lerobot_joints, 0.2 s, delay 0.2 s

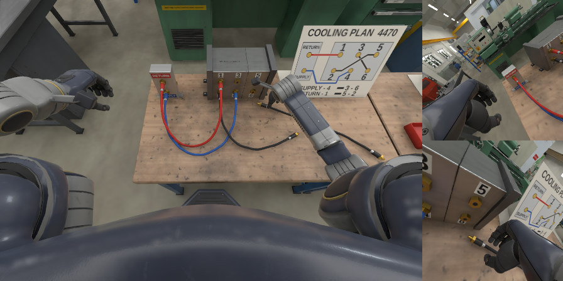R joints 54 43 -79 90 12 -77 56, 546 -271 929, 0 0 -100, 89 -45 0, 26, tips 15 27 124, 21 67 126, 4 68 125, -13 68 121, -28 70 110. L joints 104 95 -82 137 68 -53 44, 383 300 1154, 20 0 -98, -98 -1 -20, 26, tips 15 -26 124, 21 -67 125, 4 -67 125, -13 -68 121, -27 -70 109. Torso joints 683. Base. Head 0 66. Camera 92 1 1521, 41 0 -91, 0 -100 0
{"right_j1.pos": 54.0, "right_j2.pos": 42.9, "right_j3.pos": -78.9, "right_j4.pos": 90.4, "right_j5.pos": 12.0, "right_j6.pos": -76.6, "right_j7.pos": 56.4, "right_grip.pos": 27, "right_thumb_x.pos": 15.0, "right_thumb_y.pos": 26.6, "right_thumb_z.pos": 124.4, "right_index_x.pos": 20.7, "right_index_y.pos": 67.3, "right_index_z.pos": 125.7, "right_middle_x.pos": 3.9, "right_middle_y.pos": 67.7, "right_middle_z.pos": 125.3, "right_ring_x.pos": -12.6, "right_ring_y.pos": 67.8, "right_ring_z.pos": 121.3, "right_little_x.pos": -27.6, "right_little_y.pos": 69.9, "right_little_z.pos": 109.5, "left_j1.pos": 104.2, "left_j2.pos": 94.9, "left_j3.pos": -81.6, "left_j4.pos": 136.9, "left_j5.pos": 68.1, "left_j6.pos": -53.0, "left_j7.pos": 44.0, "left_grip.pos": 27, "left_thumb_x.pos": 15.0, "left_thumb_y.pos": -26.3, "left_thumb_z.pos": 124.1, "left_index_x.pos": 21.3, "left_index_y.pos": -66.8, "left_index_z.pos": 125.1, "left_middle_x.pos": 3.9, "left_middle_y.pos": -67.4, "left_middle_z.pos": 125.2, "left_ring_x.pos": -12.5, "left_ring_y.pos": -68.0, "left_ring_z.pos": 121.1, "left_little_x.pos": -27.1, "left_little_y.pos": -69.6, "left_little_z.pos": 108.8, "t1.pos": 683.3, "forward.pos": 0.0, "left.pos": 0.0, "turn_left.pos": 0.0, "pan.pos": 0.0, "tilt.pos": 65.9}

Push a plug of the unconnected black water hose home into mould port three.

{"right_j1.pos": 52.7, "right_j2.pos": 43.0, "right_j3.pos": -78.5, "right_j4.pos": 90.1, "right_j5.pos": 11.8, "right_j6.pos": -76.9, "right_j7.pos": 57.0, "right_grip.pos": 27, "right_thumb_x.pos": 15.0, "right_thumb_y.pos": 26.7, "right_thumb_z.pos": 124.4, "right_index_x.pos": 20.6, "right_index_y.pos": 68.2, "right_index_z.pos": 124.9, "right_middle_x.pos": 3.8, "right_middle_y.pos": 67.8, "right_middle_z.pos": 125.4, "right_ring_x.pos": -12.0, "right_ring_y.pos": 67.9, "right_ring_z.pos": 121.2, "right_little_x.pos": -27.6, "right_little_y.pos": 70.0, "right_little_z.pos": 109.5, "left_j1.pos": 104.2, "left_j2.pos": 94.8, "left_j3.pos": -81.7, "left_j4.pos": 136.9, "left_j5.pos": 68.0, "left_j6.pos": -53.0, "left_j7.pos": 44.0, "left_grip.pos": 27, "left_thumb_x.pos": 15.1, "left_thumb_y.pos": -26.0, "left_thumb_z.pos": 124.1, "left_index_x.pos": 21.3, "left_index_y.pos": -66.8, "left_index_z.pos": 125.1, "left_middle_x.pos": 3.9, "left_middle_y.pos": -67.3, "left_middle_z.pos": 125.2, "left_ring_x.pos": -12.2, "left_ring_y.pos": -67.6, "left_ring_z.pos": 121.2, "left_little_x.pos": -27.1, "left_little_y.pos": -69.6, "left_little_z.pos": 108.8, "t1.pos": 683.3, "forward.pos": 0.0, "left.pos": 0.0, "turn_left.pos": 0.0, "pan.pos": 0.0, "tilt.pos": 65.8}
